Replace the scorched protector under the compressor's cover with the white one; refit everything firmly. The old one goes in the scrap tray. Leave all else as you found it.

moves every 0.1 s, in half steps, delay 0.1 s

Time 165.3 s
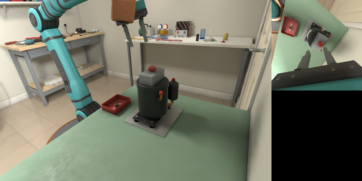C528 R503528386525596484596478515044

hold
hold
hold
hold
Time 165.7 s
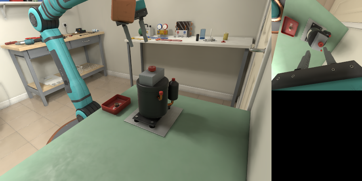C528 R503528386525596484596478515044

done
